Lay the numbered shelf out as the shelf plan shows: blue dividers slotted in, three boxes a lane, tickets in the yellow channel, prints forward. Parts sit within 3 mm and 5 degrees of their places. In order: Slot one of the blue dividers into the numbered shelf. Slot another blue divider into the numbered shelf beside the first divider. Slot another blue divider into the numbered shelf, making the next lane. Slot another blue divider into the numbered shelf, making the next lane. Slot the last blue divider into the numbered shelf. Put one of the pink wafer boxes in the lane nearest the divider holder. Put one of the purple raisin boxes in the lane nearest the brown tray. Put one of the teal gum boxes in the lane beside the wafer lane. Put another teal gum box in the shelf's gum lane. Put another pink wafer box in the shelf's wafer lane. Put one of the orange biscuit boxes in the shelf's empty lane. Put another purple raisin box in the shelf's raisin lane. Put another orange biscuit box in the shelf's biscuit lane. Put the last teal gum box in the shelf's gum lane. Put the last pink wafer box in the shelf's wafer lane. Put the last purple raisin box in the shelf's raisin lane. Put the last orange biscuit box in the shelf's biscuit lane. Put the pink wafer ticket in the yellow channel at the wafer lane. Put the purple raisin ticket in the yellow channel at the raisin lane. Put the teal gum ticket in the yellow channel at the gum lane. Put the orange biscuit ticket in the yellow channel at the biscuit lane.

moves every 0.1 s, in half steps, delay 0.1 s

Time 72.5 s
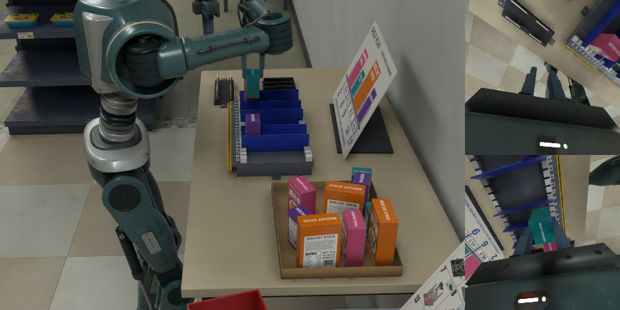C531 R515691680499600499400499499039e526630605 L479680735499600500538500407024e414636770

R504528499
hold
R502500499
hold
R500500500
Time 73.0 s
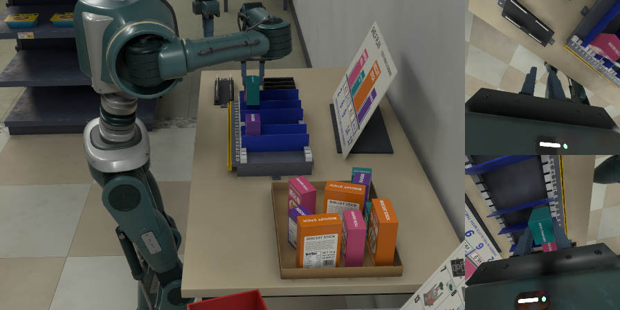C531 R515697681500600500400500498039e526633607 L479680735499600500537500407024e414636770

R499510498499500498500
R496520498
R496528498501502497500
R499534498
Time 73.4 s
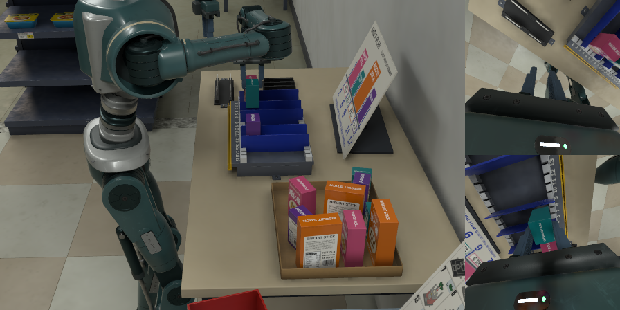C531 R515699681501600500400501499039e526634607 L479680735499600500538500407024e414636770

R500542500500500500500
R501546502
R498542501
R496532501
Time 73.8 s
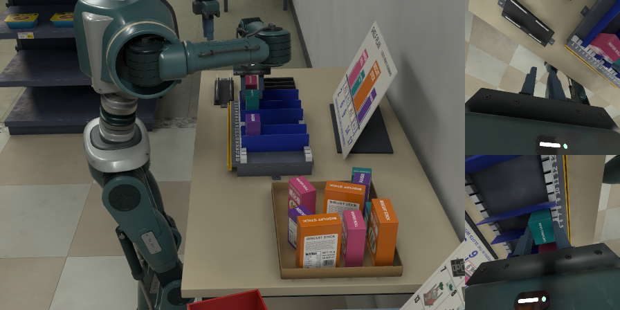C531 R515709680501600500400501499039e526639608 L479680735499600500538500407024e414636770

R497522499
R497514499
hold
hold
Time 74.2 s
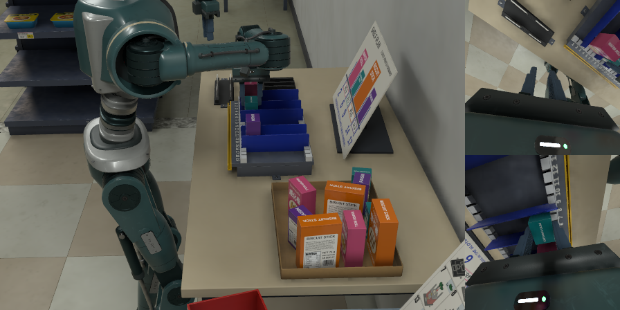C531 R514713680501600500400501499039e526642608 L479680735499600500538500407024e414636770

R500500500
hold
R500500500500500500527
hold
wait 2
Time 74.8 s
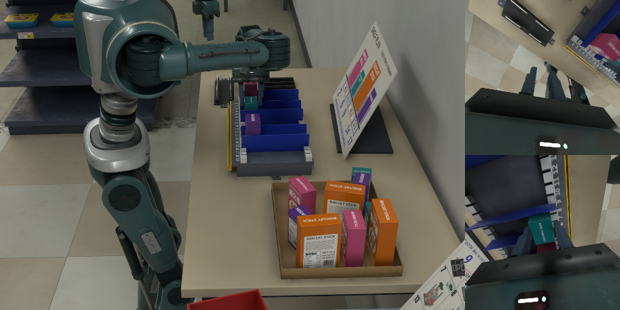C531 R514713680501600500400501499048e526642608 L479680735499600500538500407024e414636770

hold
hold
R500498500
R500480500
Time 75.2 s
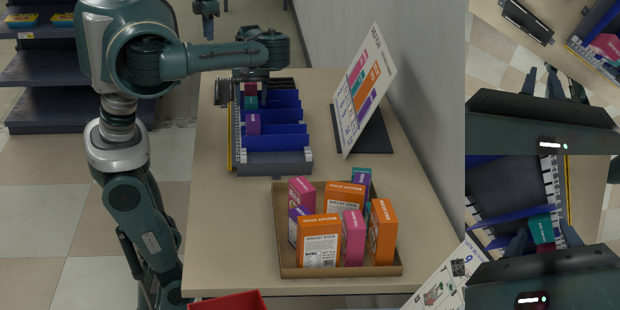C531 R514713680501600500400501499066e526642608 L479680735499600500538500407024e414636770

R502456499
R505426494
R512412482
R538436452500504500500
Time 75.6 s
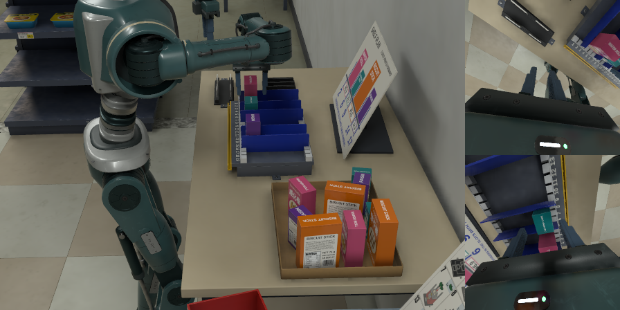C531 R515701680501600500400501499066e526637607 L479680735499600500538500407024e414636770

R562478421498506501500
R574506406498506501500
R574516403500506500500
R575520405500506500500
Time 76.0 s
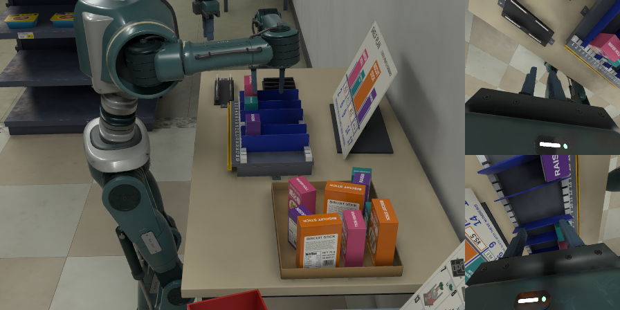C531 R528697662501600500400501503066e530633591 L479680734499600500537500407024e414636770

R575520405498506501500
R575518405498506501500
R577518404500506500500e487502421
R577518404500506500500
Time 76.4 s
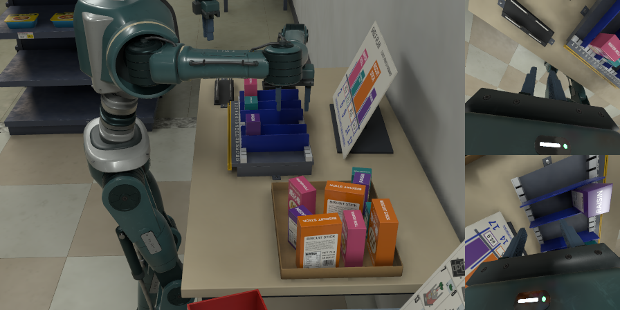C531 R545701641500600500400500508066e529635571 L479680735499600500538500407024e414636770

R574518406499506498500
R575518405499508498500
R576518406500508500500
R576518406500506500500
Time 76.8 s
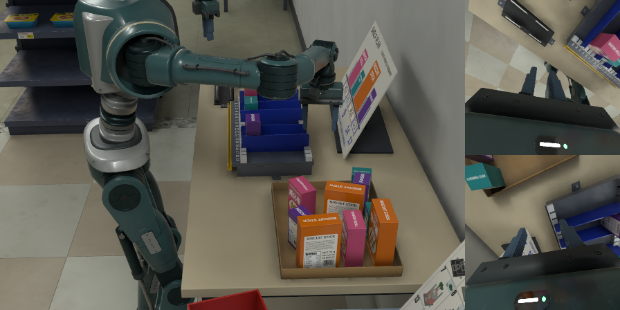C531 R561705620500600500401500513066e526637557 L479680735499600500538500407024e414636770

R574518406499506498500
R573518409499506498500
R568516415500506500500
R552512435
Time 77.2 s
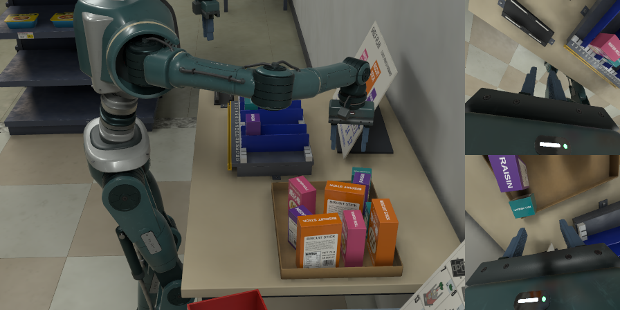C531 R578709599500600499402500517066e523639550 L479680735499600500538500407024e414636770

R536508456499502498500
R517502479499502498500
hold
R500500500
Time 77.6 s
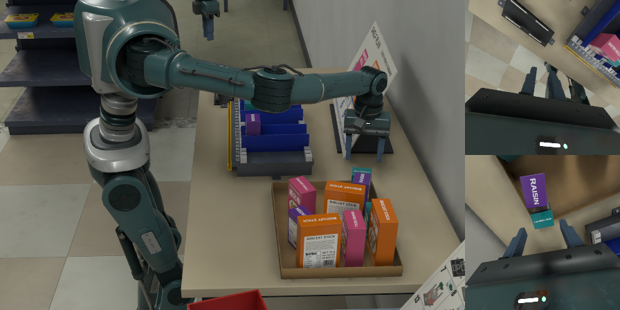C531 R584710591500600500402500519066e523641550 L479680735499600500538500407024e414636770

hold
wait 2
R498516501
R497534499e505508507
R499546498
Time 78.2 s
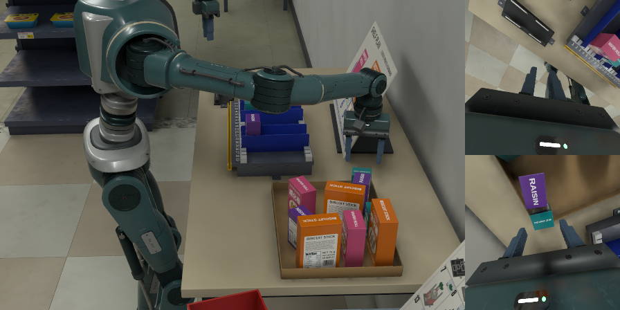C531 R584713591500600499402500519066e523641550 L479680735499600500538500407024e414636770

R500548500
R500544500
R501532502
R500516500
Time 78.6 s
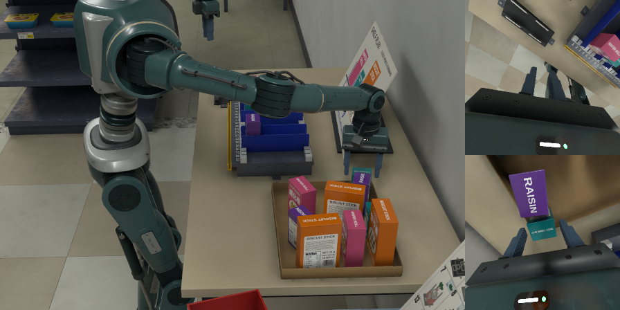C531 R584722591500600499402500519066e523645552 L479680735499600500537500407024e414636770

hold
R500500500
hold
R500500500500500500479
hold
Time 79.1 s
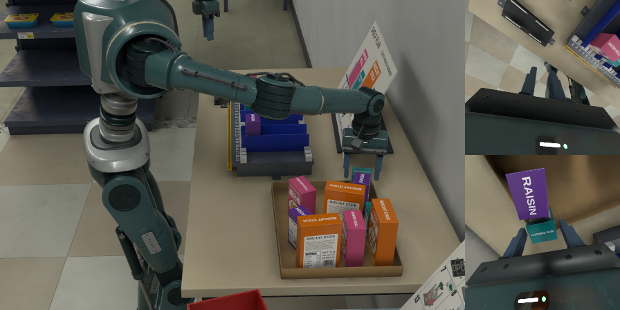C531 R584724591500600499402500519066e523646552 L479680735499600500537500407024e414636770

hold
hold
hold
hold
R500496500
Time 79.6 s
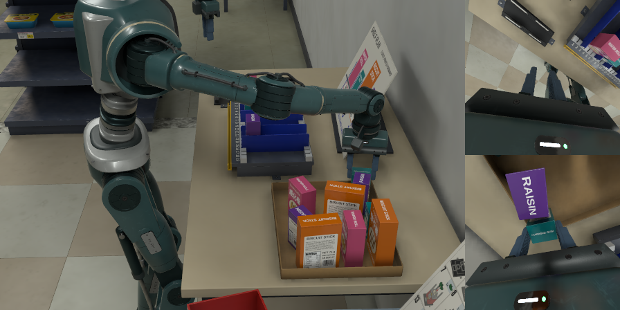C531 R584724591500600499402500519049e523646552 L479680735499600500538500407024e414636770

R500480500
R500456500
R500424500
R498398504501498502500
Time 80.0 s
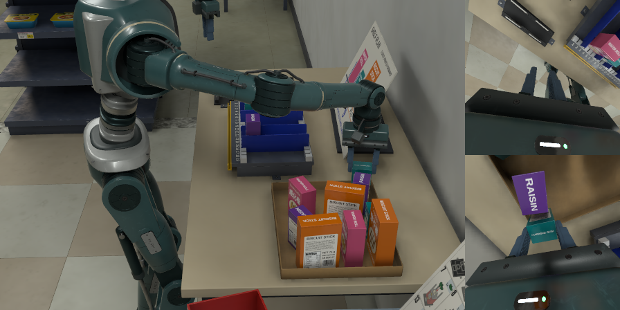C531 R584717591500600499402500519049e523644551 L479680735499600500538500407024e414636770

R486394522501488502500
R471412546500474500500
R452450574498458501500
R437484596498446501500
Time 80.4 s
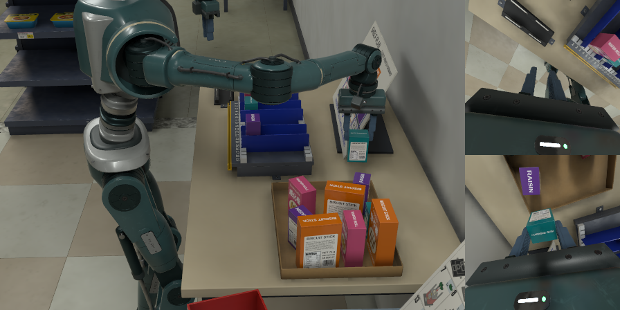C531 R579697598501600500400501505049e522635549 L479680734499600500538500407024e414636770

R433498604500442500500e516488538
R433500604501442502500
R433500604501442502500
R433502604501440502500
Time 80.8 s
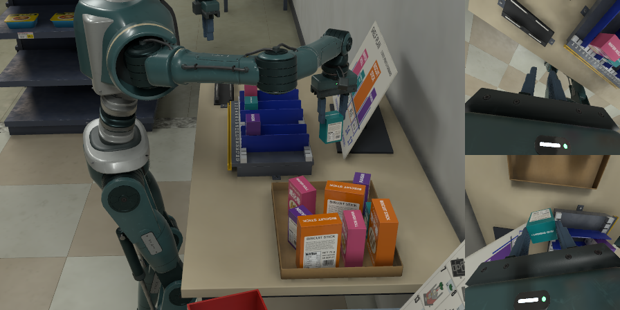C531 R565696621500600499408500462049e525633556 L479680735499600500538500407024e414637770

R433502604501440502500
R435500603500442500500
R433500604500442500500
R435500603501442502500
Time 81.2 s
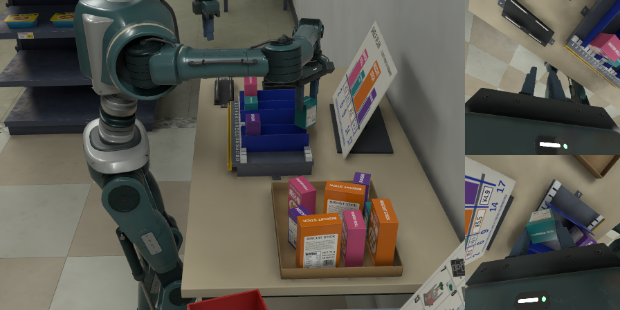C531 R550696644500600499434499425049e529633570 L479680735499600500538500407024e414637770

R435500603501442502500
R434502601502442499500
R435502600502444499500
R441500594501448502500
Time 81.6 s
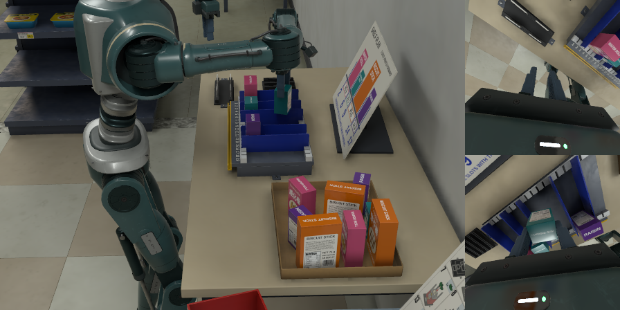C531 R535696667500600499473499404049e530634590 L479680735499600500538500407024e414637770

R455498572501460502500
R470500548502472499500
R486500522502486499500
hold
